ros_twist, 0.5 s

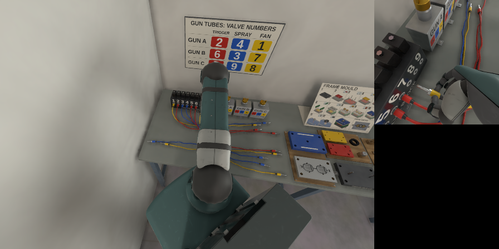R 521 -370 62, 73 11 -67, -53 -53 -66, 1, tips 18 34 106, 20 56 108, 7 45 63. Base. Head -37 55. Camera -3 129 953, 46 -34 -82, -60 -80 0

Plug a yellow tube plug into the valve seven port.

twist: {linear: {x: 0.031, y: -0.010, z: -0.036}, angular: {x: 0.04, y: 0.01, z: -0.04}}
gripper: {position: 0.000}
thumb: {thumb_x: 0.000, thumb_y: 0.000, thumb_z: 0.000}
index: {index_x: 0.000, index_y: 0.000, index_z: 0.000}
middle: {middle_x: 0.000, middle_y: 0.000, middle_z: 0.000}
cmd_vel: {linear: {x: 0.000, y: 0.000}, angular: {z: 0.000}}
head: {pan: 0.00, tilt: 0.00}
